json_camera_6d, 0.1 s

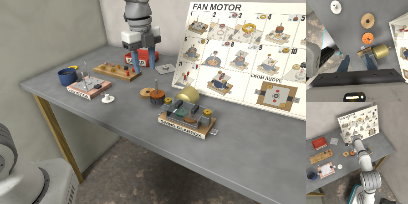R -26 -114 648, 8 83 56, 83 -37 42, 47. Base. Camera 461, -8 -82 -56
{"arm": {"position": [-0.026, -0.114, 0.648], "rotation": [-0.553, -0.427, 0.715, 0.829, -0.366, 0.423], "gripper": 0.047}, "base": [0.000, 0.000, 0.000]}

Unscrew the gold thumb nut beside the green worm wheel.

{"arm": {"position": [0.001, -0.084, 0.658], "rotation": [-0.065, -0.552, 0.831, 0.995, -0.100, 0.011], "gripper": 0.047}, "base": [0.000, 0.000, 0.000]}
